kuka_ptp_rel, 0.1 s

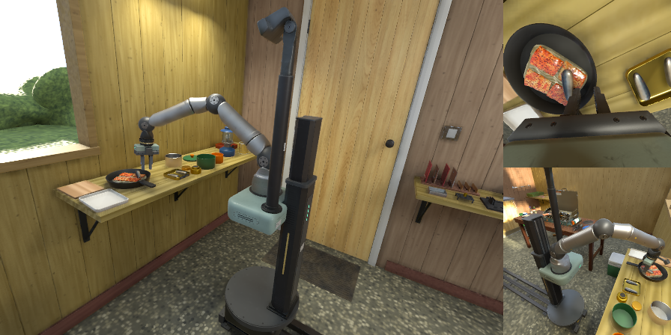R joints 1 50 37 75 -27 62 59, 631 232 76, 2 7 -100, -36 -93 -7, 25. Torso joints 468. Base. Camera -442 989 523, 48 -82 -32, -85 -52 7

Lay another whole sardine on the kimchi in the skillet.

PTP_REL {A1 4.50, A2 -1.25, A3 2.71, A4 4.40, A5 0.24, A6 -2.52, A7 -4.47}
GRIP(28.4)
